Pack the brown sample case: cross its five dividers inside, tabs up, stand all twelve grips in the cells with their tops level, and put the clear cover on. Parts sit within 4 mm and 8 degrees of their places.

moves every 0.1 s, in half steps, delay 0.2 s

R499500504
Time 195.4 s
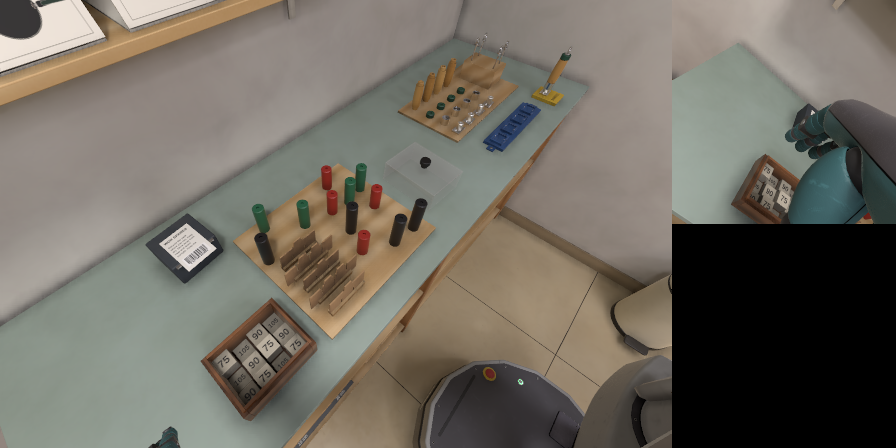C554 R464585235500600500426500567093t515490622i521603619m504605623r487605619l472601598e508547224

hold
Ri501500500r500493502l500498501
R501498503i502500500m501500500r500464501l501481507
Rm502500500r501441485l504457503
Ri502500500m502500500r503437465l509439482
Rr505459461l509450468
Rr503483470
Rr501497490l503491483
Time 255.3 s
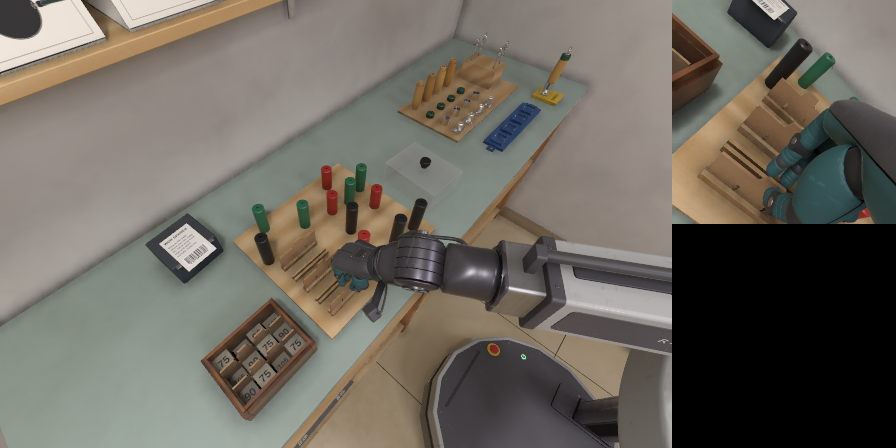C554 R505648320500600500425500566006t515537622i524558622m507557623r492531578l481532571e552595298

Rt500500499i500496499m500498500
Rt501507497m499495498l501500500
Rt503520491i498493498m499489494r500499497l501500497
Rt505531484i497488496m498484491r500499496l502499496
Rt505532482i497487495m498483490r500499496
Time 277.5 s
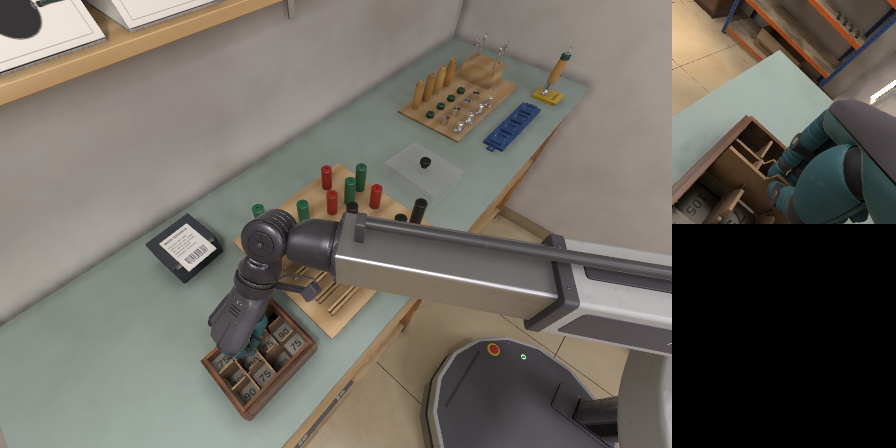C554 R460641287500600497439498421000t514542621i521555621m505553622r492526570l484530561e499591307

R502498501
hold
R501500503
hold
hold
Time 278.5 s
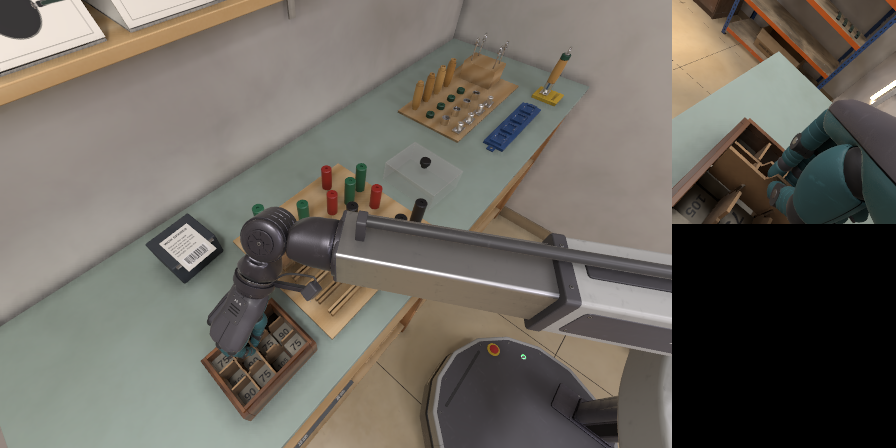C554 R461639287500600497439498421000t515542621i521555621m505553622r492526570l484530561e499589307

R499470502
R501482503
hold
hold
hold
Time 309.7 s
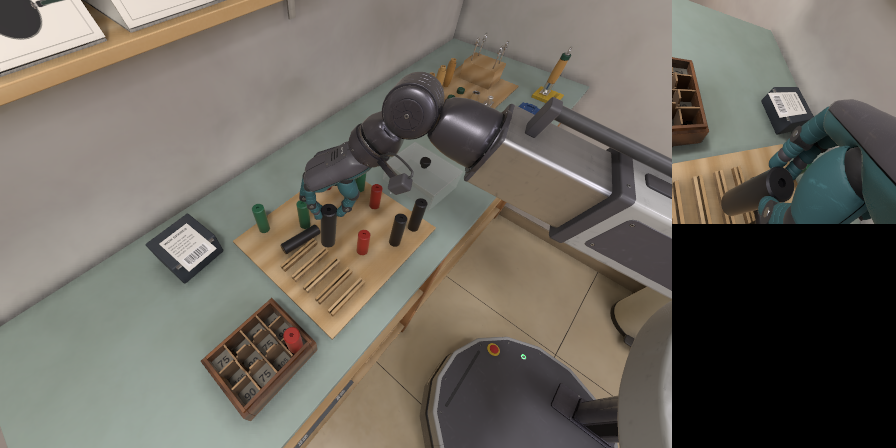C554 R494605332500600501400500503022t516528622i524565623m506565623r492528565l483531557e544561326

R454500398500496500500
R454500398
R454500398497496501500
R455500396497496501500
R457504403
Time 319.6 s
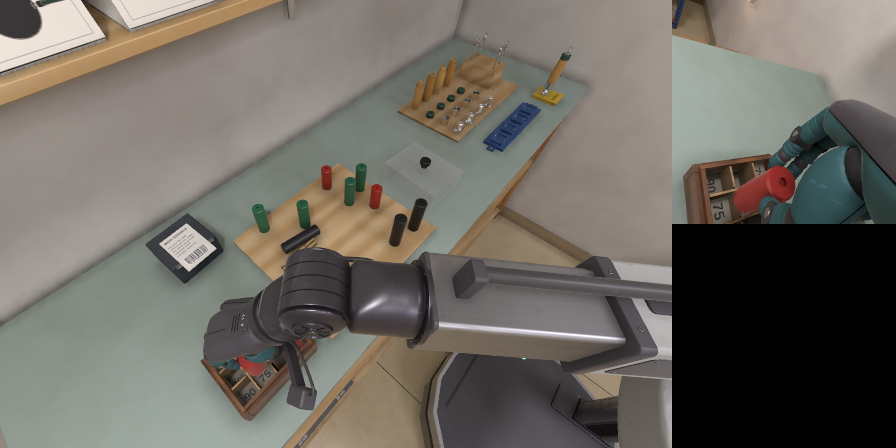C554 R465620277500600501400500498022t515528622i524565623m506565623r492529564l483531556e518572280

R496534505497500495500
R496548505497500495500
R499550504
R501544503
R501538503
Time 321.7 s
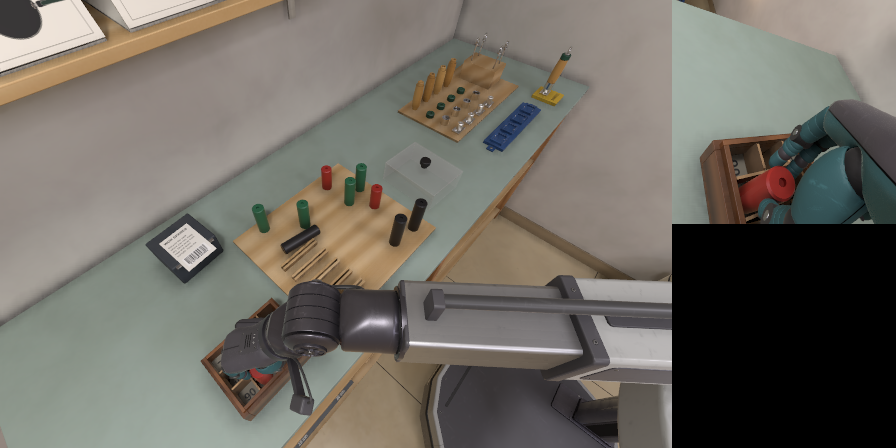C554 R465641277503600499400503499026t515526622i524567623m506567623r492528564l483531556e516590280

R499478504t500495500i500505500m500505500r500500502l500500502
R499458510t500492500i500509500m500509500r499501505l500500505
R495458545500502500500t500492500i499509500m500509500r499501505l500500510
R489468581r499502510l500500507
R484482602500502500500m500503500l500501509
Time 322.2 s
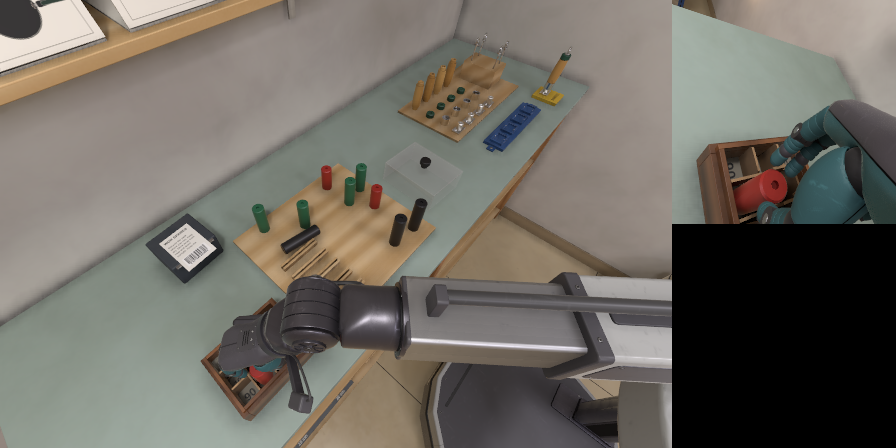C554 R465637278503600499400503499035t515522622i524572623m506572623r492529566l483531558e516586281

R484490611501504503500i500501500r500502506
R484494609r500501503l500502505
R484496609l500501502
R482498610500504500500l500501502
R482500608
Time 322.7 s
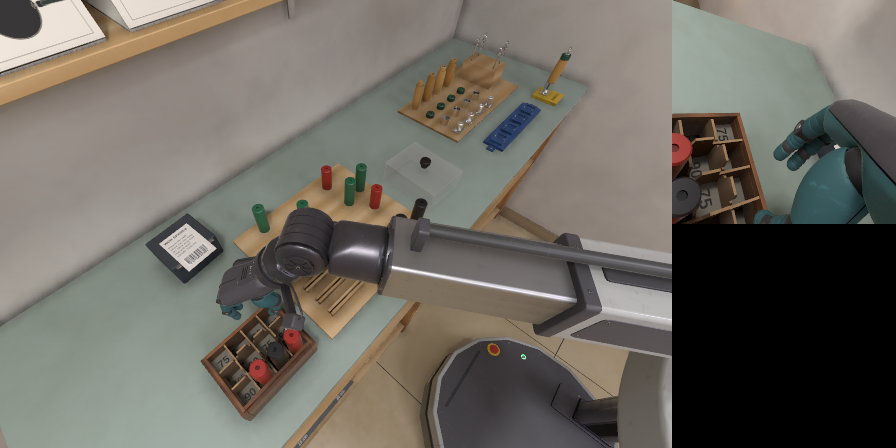C554 R461632305502600499400502501047t515516622i524578623m506578623r491531578l482532569e512582306

R484500611502504501500
R484500609501504503500
R485500607
R484500609502504501500
R485502607502504501500
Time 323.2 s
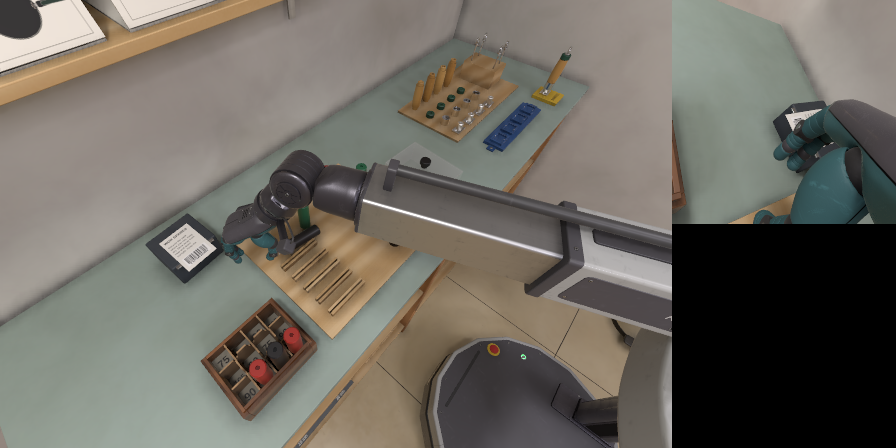C554 R457632330501600499400501504047t515516622i524578623m506578623r491531578l482532570e508582324

R484506609
R485512607501504503500
R486520599
R491526569
R494528542
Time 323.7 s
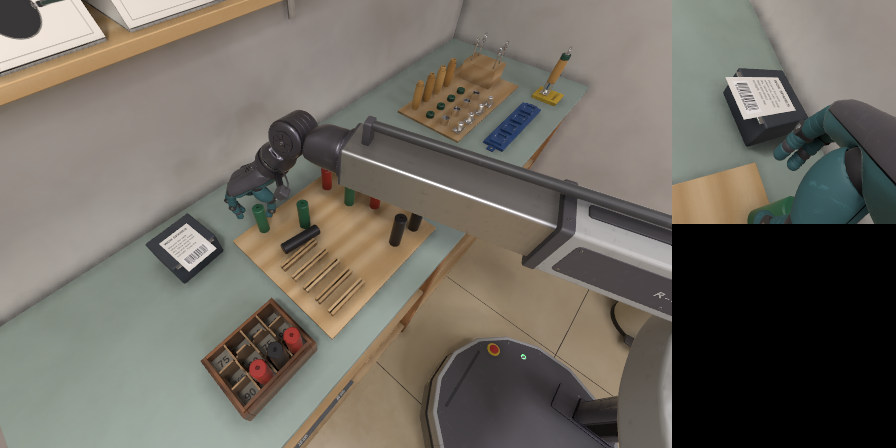C554 R453633358501600500400501507047t515516622i524578623m506578623r491531578l482532570e502583348

R500518519
hold
R502500501500502500500
hold
hold
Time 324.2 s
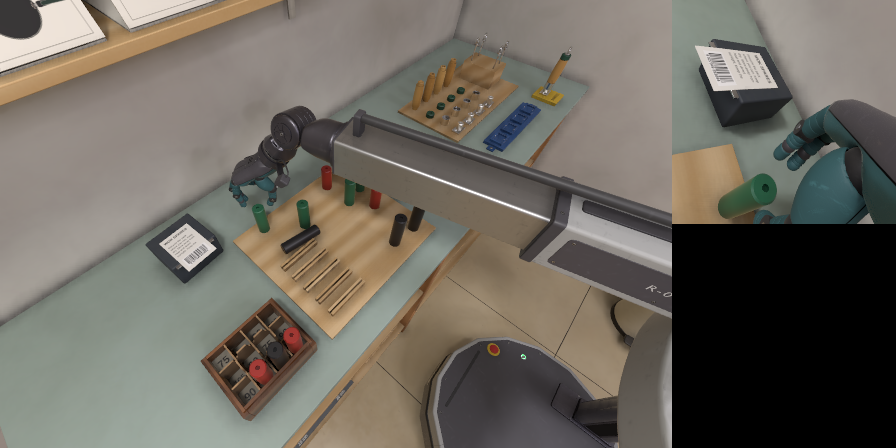C554 R451638368500600500400500508047t515516622i524578623m506578623r491531578l482532570e501588357

R502520501t500501500i500498500m500498500
R502538501t500505500i500495500m500495500
R502540501t500508500i500492500m500491500
R501524503t500511500i500490500m500489500
R502512501t500510500i500490500m500495500
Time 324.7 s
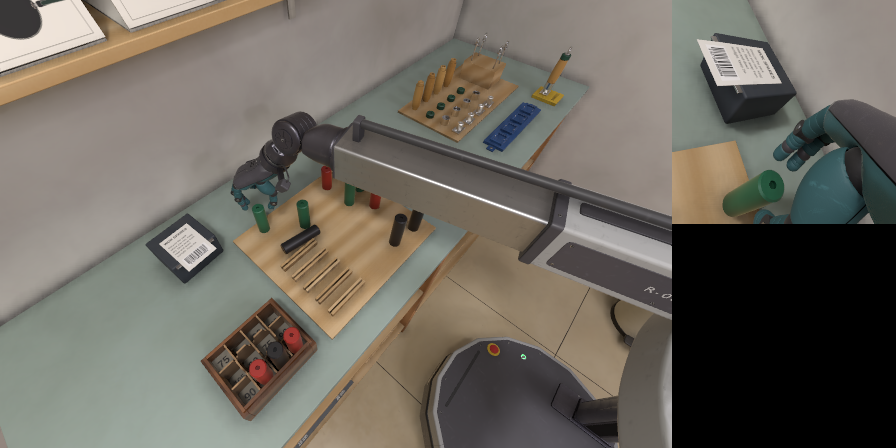C554 R451642368500600500400500509044t515517622i524576623m506577623r491531578l482532570e501592357

Rt500508500i500496500m500495500
Rt500498500i500498500m500499500
Rt501503499m500496499r500500499
Rt502509497i499495499m500494498r500499496l501499497
Rt502513496i499495499l501499496
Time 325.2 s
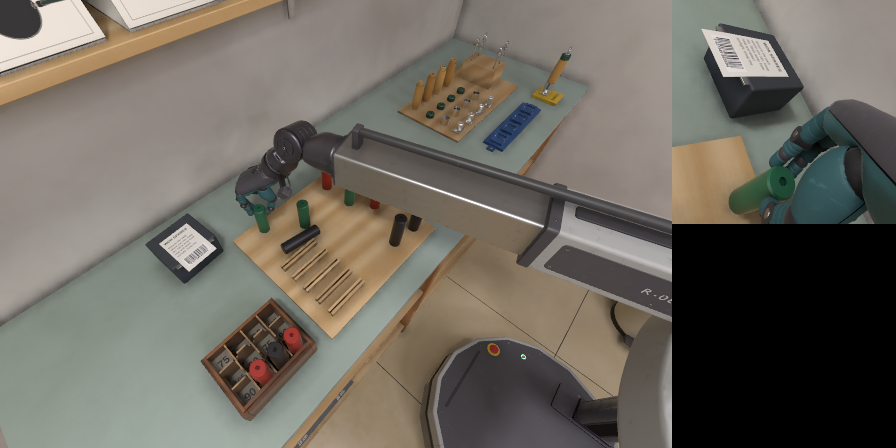C554 R451645368500600500400500509025t514527622i524567623m506567623r491531578l482532570e501594357

Rt501511497i499494499m500494499r500499496l502499496
Rr500499496l502499496
Rt500509498m500494498r500499496l501500496
Rr500499496l501499496
Rr500499496l501499496
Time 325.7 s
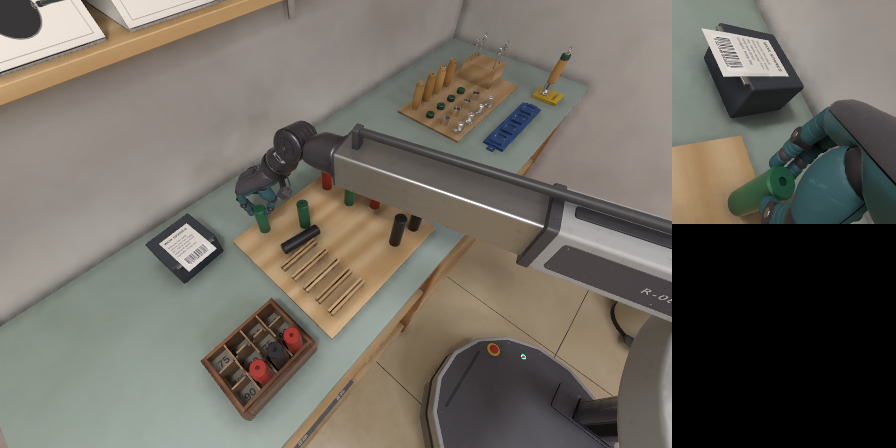C554 R451646368500600500400500509023t515528622i524566623m506566623r492530574l484531564e501595357

Rt501510497m500495498r500499496l500500497
hold
R501494503r500499496l500501498
R501474503
R502450501r500500496l500501498
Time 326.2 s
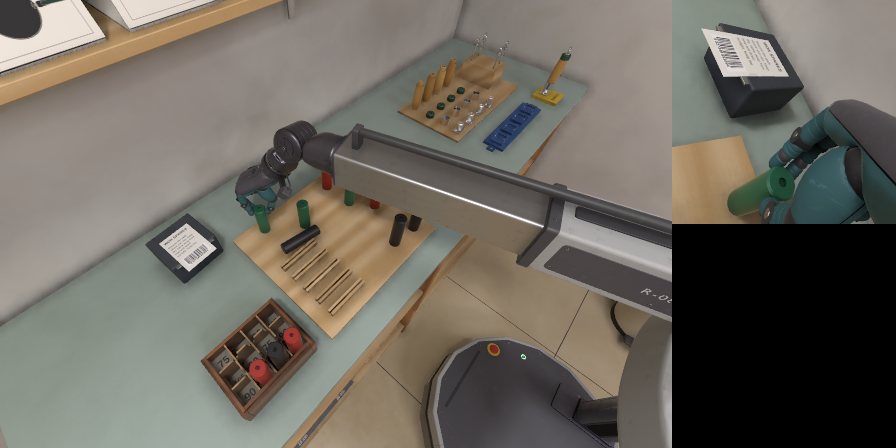C554 R451646368500600500400500509023t515527622i524566623m506566623r492529569l483530559e501594357

R502422494500498500500
R501400485
R504396470500498500500r500500497
R506402451500496500500
R507418430t501512497i499494499m500494498
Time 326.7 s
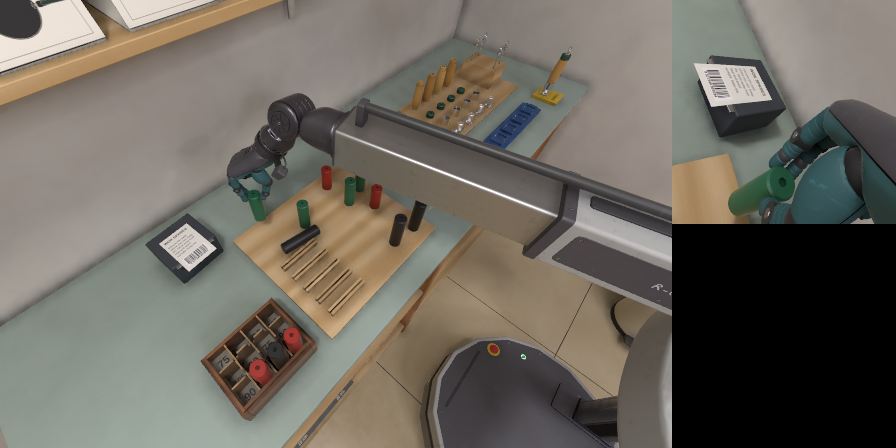C554 R451628366500600500400500508023t515528622i524566623m506566623r492529565l483531556e501581355

R508434414t501514496i499493499m500493498
R509454404500496500500i499492498m500493497
R510470396
R509484393498496499500m500492497
R510494389
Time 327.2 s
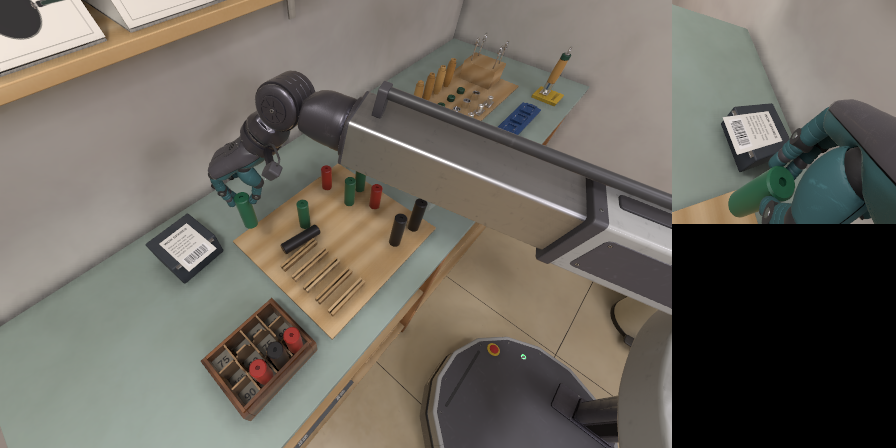C554 R453610345500600501400500504022t515528622i524566623m506566623r492528564l483532556e503565339

R509498391498496499500
R511498392
R510498389500496500500
R510500389
R510500389498496499500
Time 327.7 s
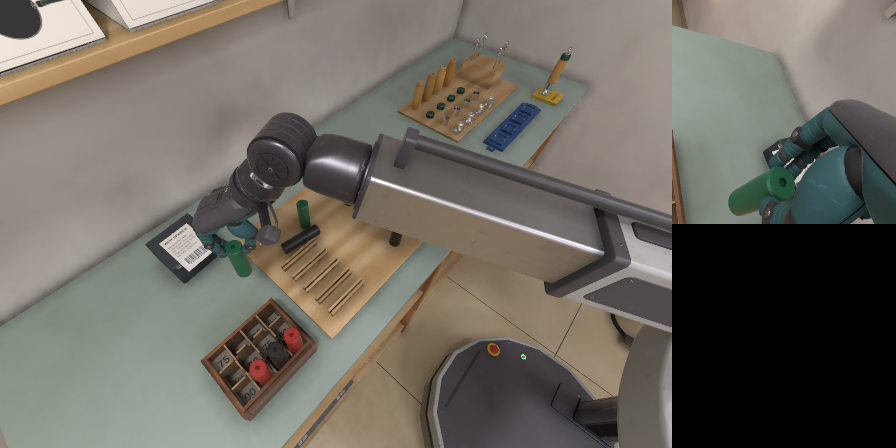C554 R455609315500600501400500502022t515528622i524565623m506565623r492528564l483532556e507563314

R510498389
R509498393
R509500391499496502500
R509504399
R509512410
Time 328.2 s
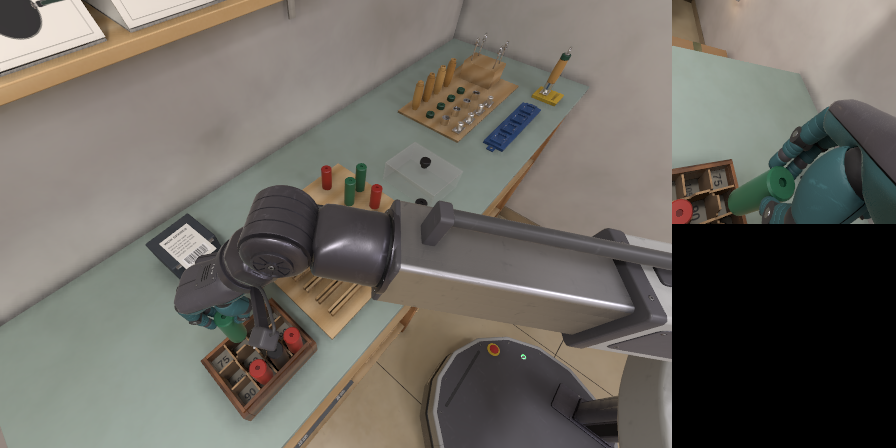C554 R458609283500600501400500499022t515528622i524565623m506565623r492528564l483532556e510563284

R506528445498498499500
R501538484
R499528504
hold
R501500503
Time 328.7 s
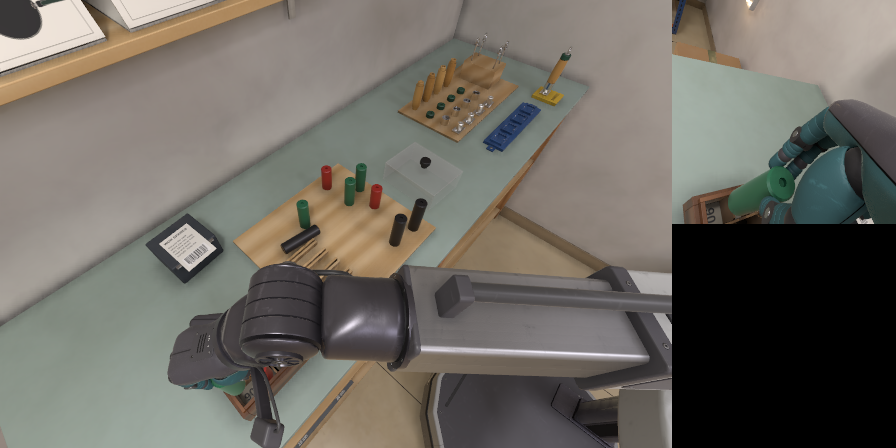C554 R459615270500600501400500498022t515528622i524565623m506565623r492528564l483532556e511568274

hold
R499502502
R497516503499500497500
R494532504497500495500
R496546505497502495500
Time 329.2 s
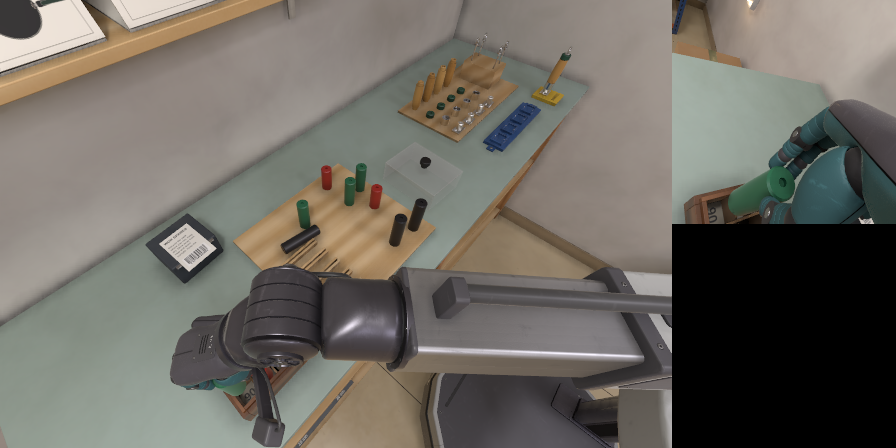C554 R458617270500600500400500498022t515528622i524565623m506565623r492528564l483532556e511570274

R499550504
R501544503500500500500
R501538503
R499532502
R499534502
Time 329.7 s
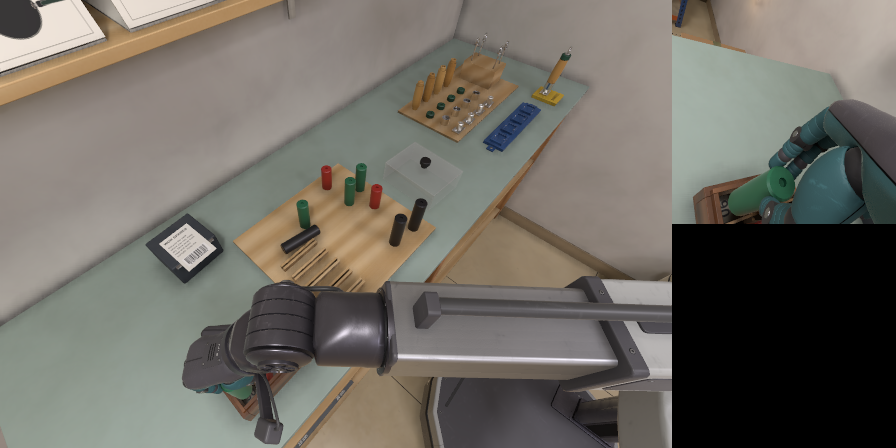C554 R458629270503600499400503498022t515528622i524565623m506565623r492528564l483532556e510579275

R499536502
R501538503t502514496m500493498
R501536503
R501530503
R499518502
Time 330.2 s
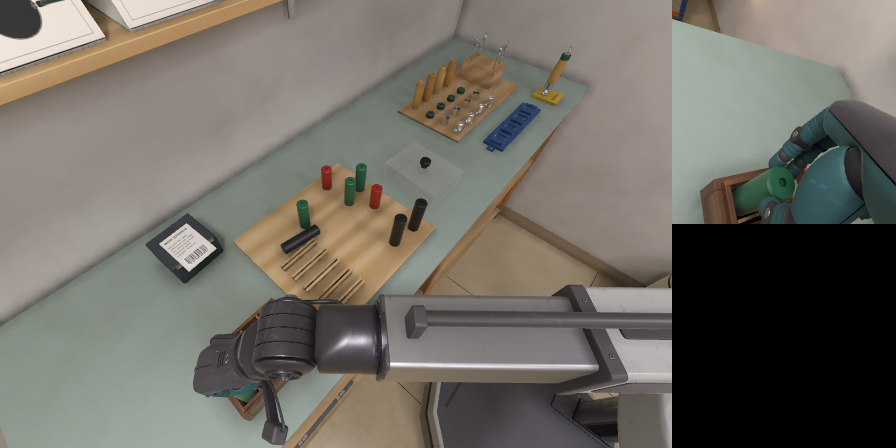C554 R458638270503600499400502498022t515528622i524565623m506566623r492528564l483532556e510586275

hold
R501500503
hold
hold
hold
Rt501507498i499496499m500496499r500500499
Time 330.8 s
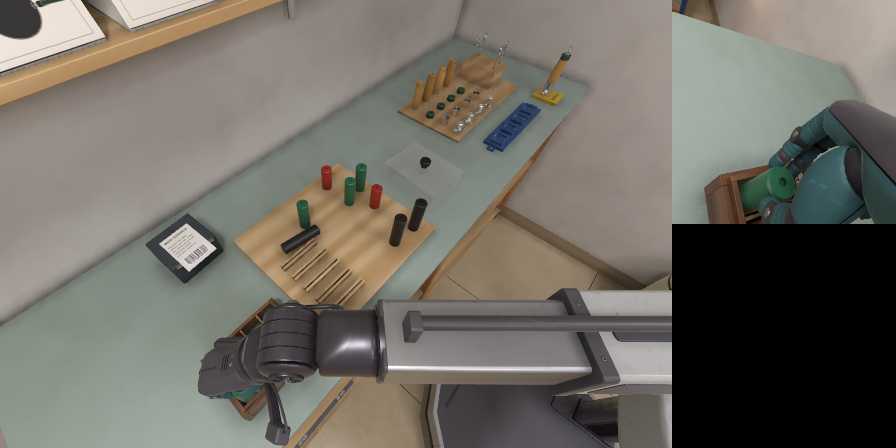C554 R458641270502600499400502498023t515528622i524566623m506566623r492528564l483532556e510590274

R499500502500502500500t500501500i500501500m500501500r500500501
Rt500499500r499500500
Rm500501500r500500499
Rt500499500i500501500m500501500r500500499
Rt500499500m500502500r501500500
Rt500498500i500502500m500503500
Rm500502500
R501496504r499500502l500500502
R501476504t500496500i500504500m500504500r499501505l500500508
R503454505t500493500i500508500m500508500r499501505l500499508
R507442517t500493500i500509500m500508499r500501504l499500506
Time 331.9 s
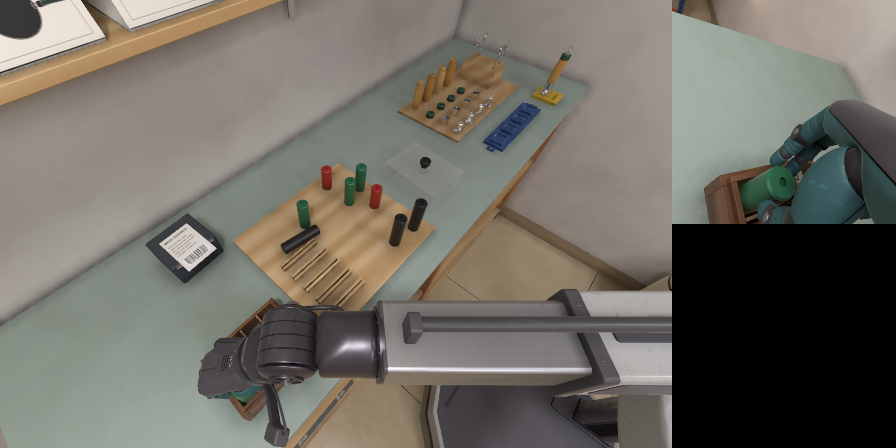C554 R458640270502600499400502499030t515524622i524569623m506570623r492528566l483531557e510588274

R514442539r499502505l500500506
R526462568500502500500r499502505
R537484591m500501500l500500505
R541498603500502500500r500501503l500501502
R541500603500502500500l500501502
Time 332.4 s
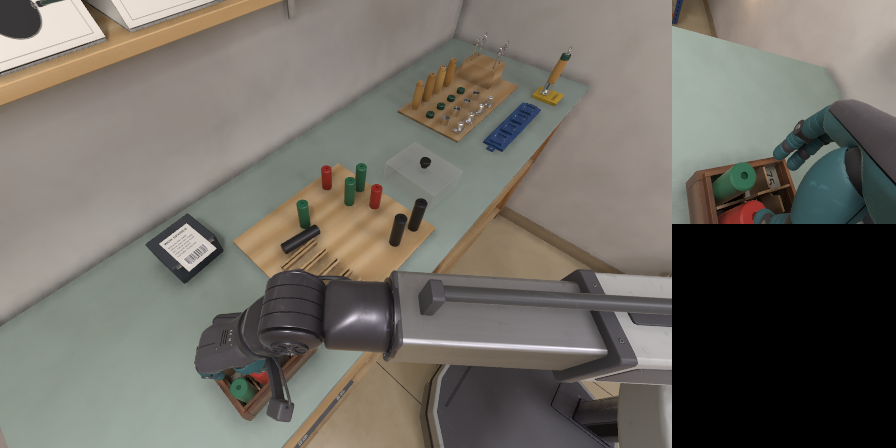C554 R462628280502600500400502500046t515517622i524578623m506578622r491531575l482531567e515579285

R541500603l500501502
R541500603500502500500l500501502
R542500605500504500500l500501502
R541500603
R541500603
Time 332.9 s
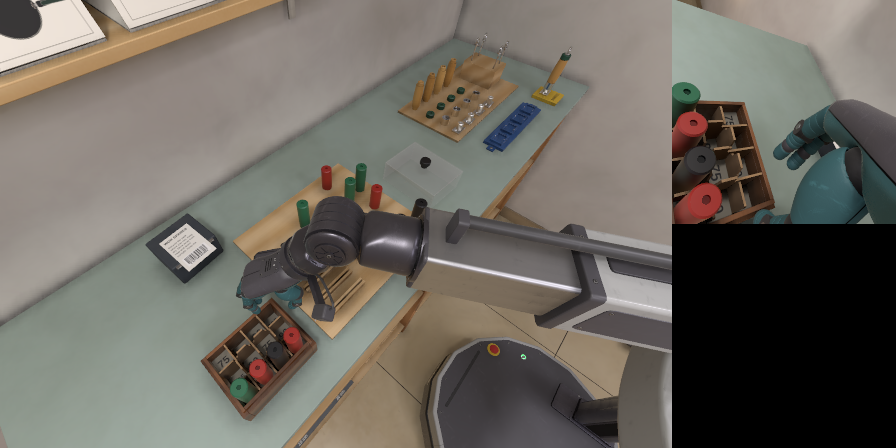C554 R472628304501600499400501501047t515517622i524579623m506579623r491532578l482532569e523579302

R542500601502502501500
R541500603502504501500
R541500603
R541500603
R543500603500502500500
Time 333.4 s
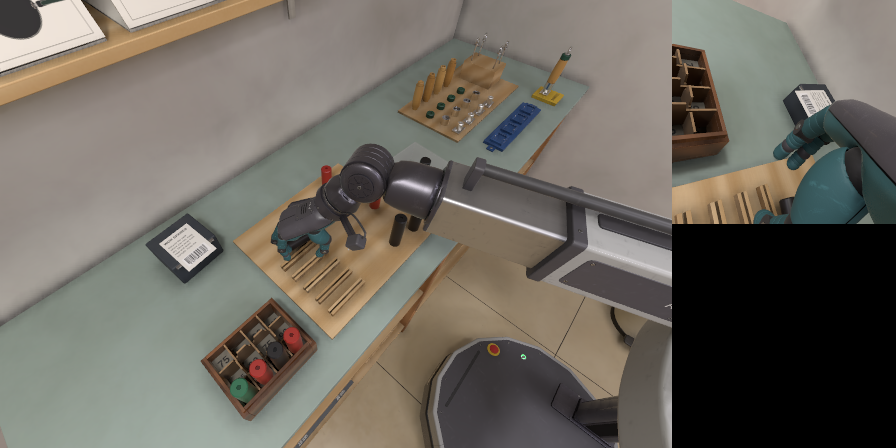C554 R483628330501600500400501503047t515517622i524579623m506579623r491532578l482532570e534580323

R541500603
R541500603500504500500
R542502605
R543504603503502499500
R542506601503502499500
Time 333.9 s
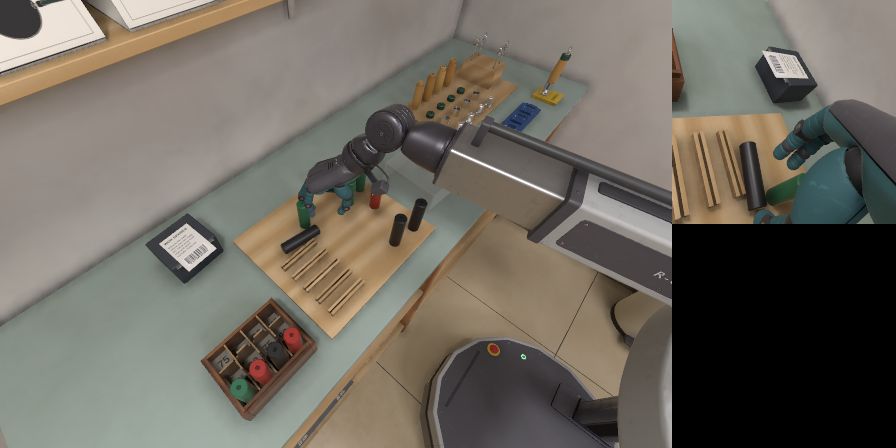C554 R494628356500600499400500505047t515517622i524579623m506579623r491532578l482532570e542580345

R540512600
R539522596500504500500
R536532588
R524536561
R512536532
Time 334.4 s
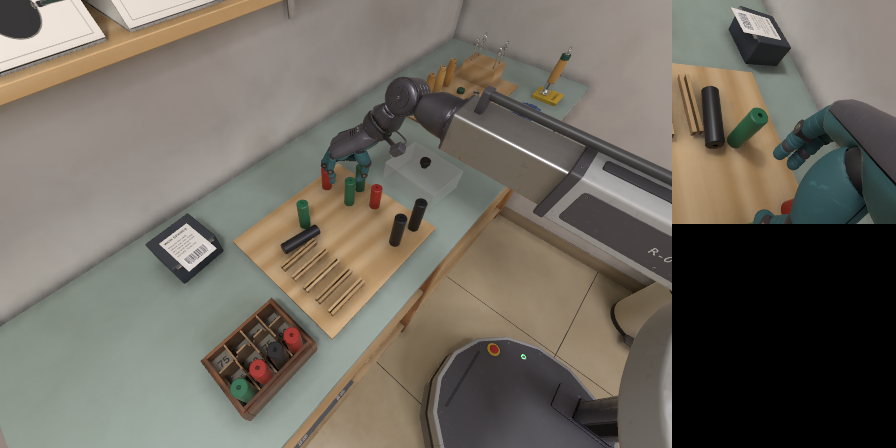C554 R505631382500600500400500507047t515517622i524579623m506579623r491532578l482532570e551582367

R506524513
hold
hold
hold
hold
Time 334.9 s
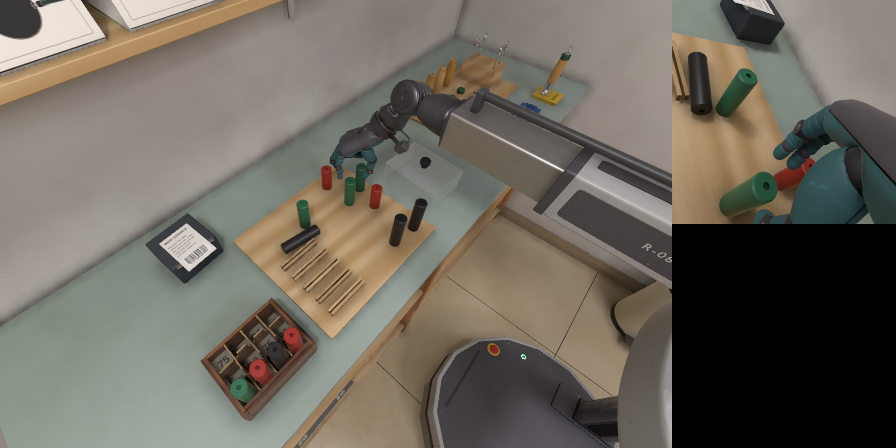C554 R509638391500600500400500508047t515517622i524579623m506579623r491532578l482532570e554588374

R497522501501500503500t500501500i500498500m500499500
R498542499t500504500i500495500m500495500
R500542500t500508500i500491500m500492500
R499524502t500510500i500489500m500489500
Rt500510500i500490500m500490500
R500502500t500508500i500495500m500495500
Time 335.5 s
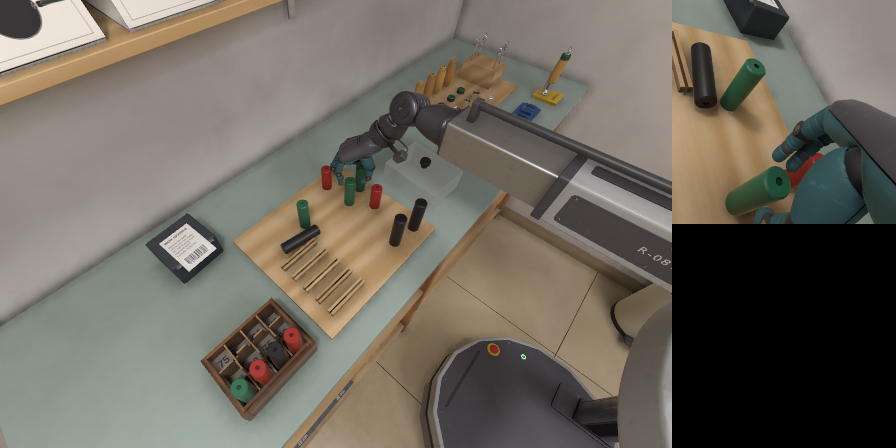C554 R508644391499600501400499508039t515520622i524574623m506574623r491532578l482532570e554593374

R500500500t500499500i500497500m500496500
Rt501504498i499497499m500498499l501500500
Rt501509497i499494499m500495498r500499496l501499497
Rt502516495i499494498m500494497l502499496
R501496503t502514496r500499496
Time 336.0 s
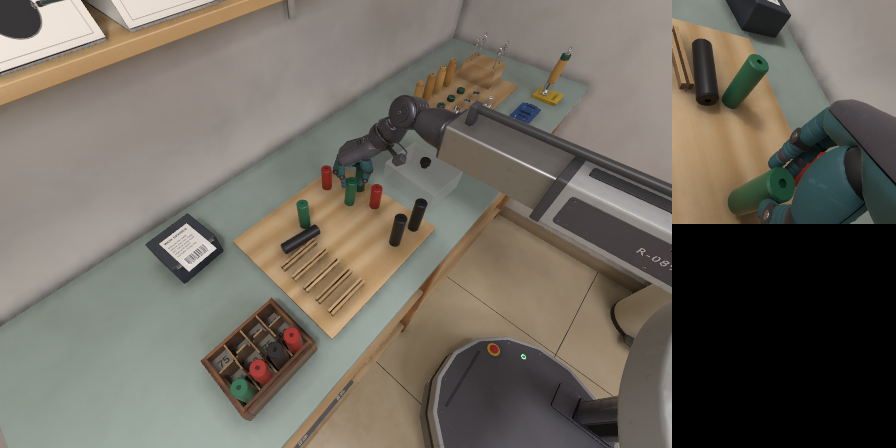C554 R508645391499600501400499508025t515526622i524566623m506566623r491532578l482532570e554595374

R501478503t502515496i499492499m499493498r500499496l502500496
R500454500t501514496r500499496l501499496
R497426495r500499496
R494408485500498500500i498492498r500499496l501499496
R488404468r500499496l501500496
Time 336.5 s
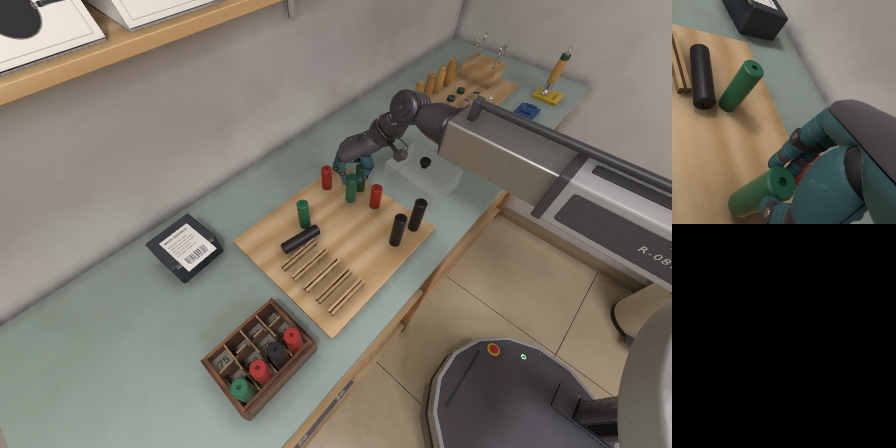C554 R508641391499600501400499508022t515528622i524565623m506566623r492530573l483531564e554591373

R481410451498496499500
R474428434r500499496l500500498
R468444420500498500500
R466462413500498500500r500500496l500501498
R462474407500496500500
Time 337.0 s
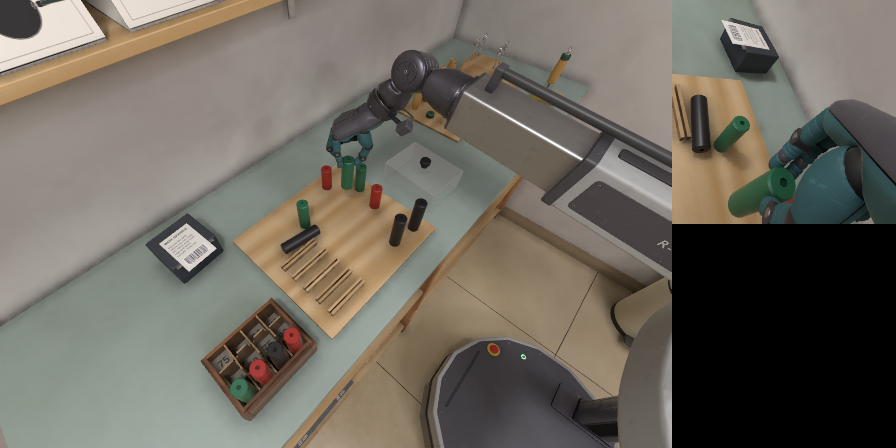C554 R504618380499600500400499506022t515528622i524565623m505566623r492529568l484530559e550571365

R463486405
R461494402498496499500r500500497
R464498401
R463500403
R461500402499498502500
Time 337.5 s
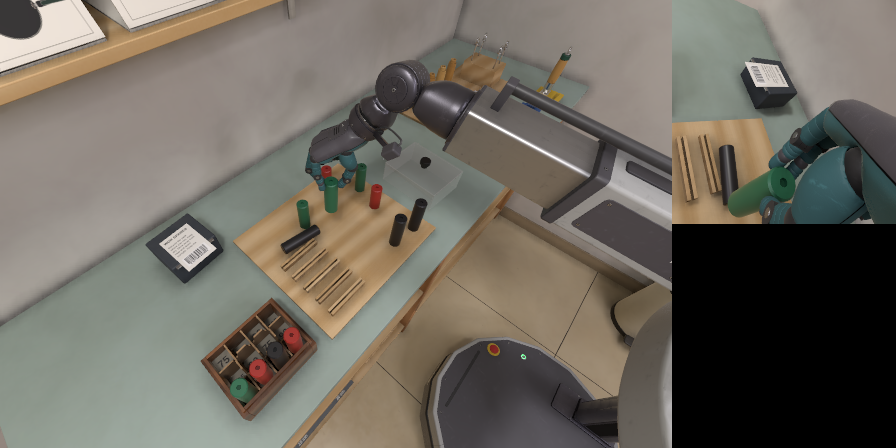C554 R493612353500600501400500503022t515528622i524565623m505566623r492529565l483531556e541566340

R461500402499496502500
R461500402
R463500403498496499500
R463500403
R463502403499496502500
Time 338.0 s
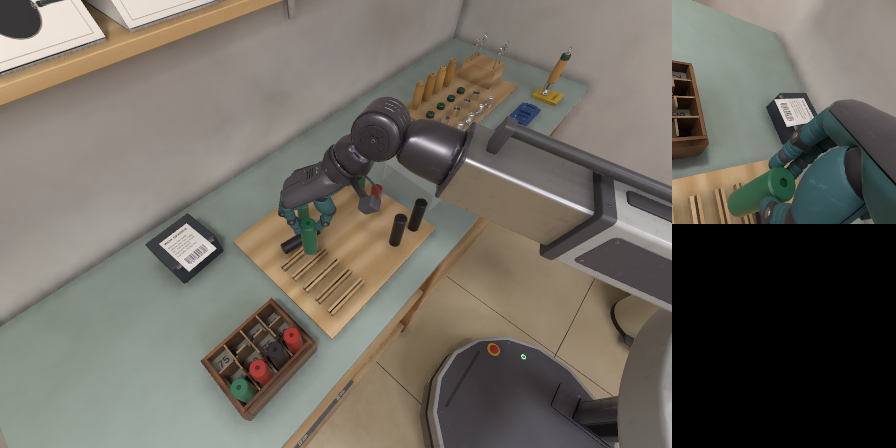C554 R484612330500600501400500501022t515528622i524565623m505566623r492529564l483531556e535567323

R463504405
R464508412
R474512432498498499500
R484516459
R494512481
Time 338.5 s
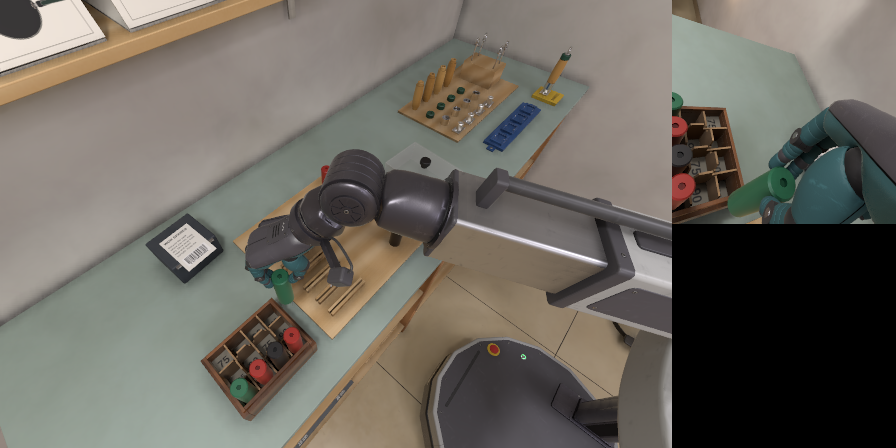C554 R474614304500600501400500499022t515528622i524565623m505566623r492529564l483531556e526567302

Rt500513496m501492497
hold
hold
hold
R495516503
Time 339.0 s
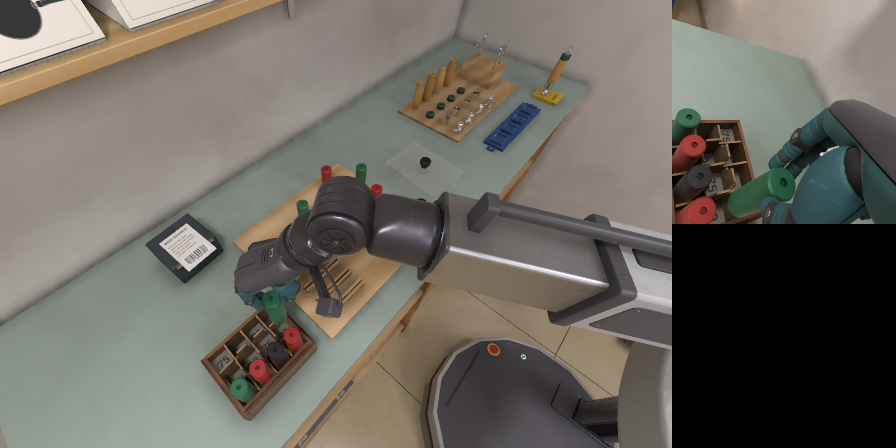C554 R472616298500600500400500498022t514528622i524565623m506566623r492529564l483531556e524569297

R493534502500498500500
R495546503
R499548502
R499544502
R499538502
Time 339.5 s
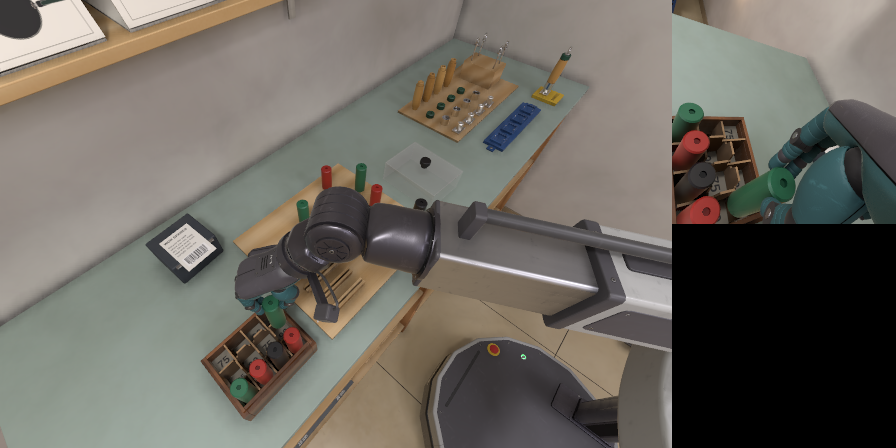C554 R471623298500600500400500497022t514528622i524565623m507566623r492529564l483531556e523577297

R501534503
R501534503
R501536503
R499538502t502514496m499492497
R501536503
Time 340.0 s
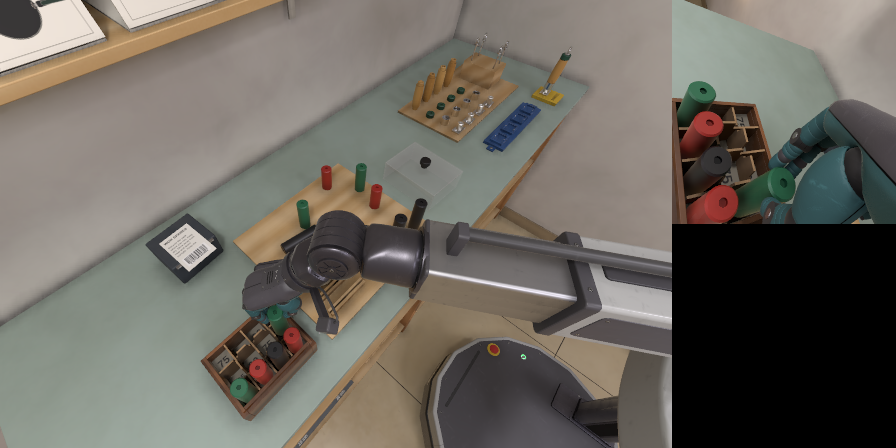C554 R471632298500600500400500497022t514528622i524565623m507566623r492529564l483531556e523583297

R501530503
R501518503
hold
hold
Rt502510497i499494499m500494498
